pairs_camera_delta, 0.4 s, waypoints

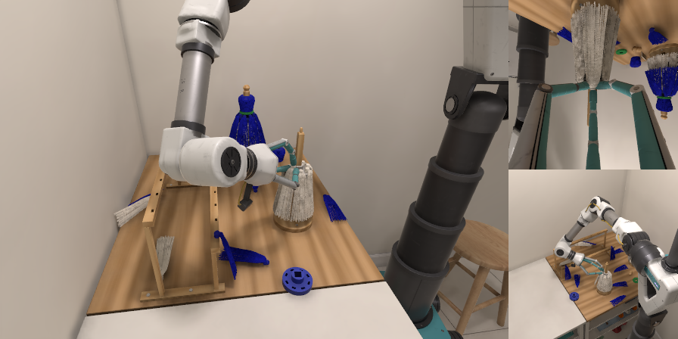R 92 -6 699, 54 2 84, -58 -71 39, 7, tips 0 -12 198, 8 5 198, -7 4 197. Base. Camera 518, 1 -87 -49

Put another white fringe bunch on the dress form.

position x=+0 y=+3 z=+2 grip=-7 thumb thumb_x=+1 thumb_y=+9 thumb_z=-3 index index_x=-10 index_y=-9 index_z=-5 middle middle_x=+5 middle_y=-3 middle_z=-2 | base forward=+0 left=+0 turn_left=+0.0
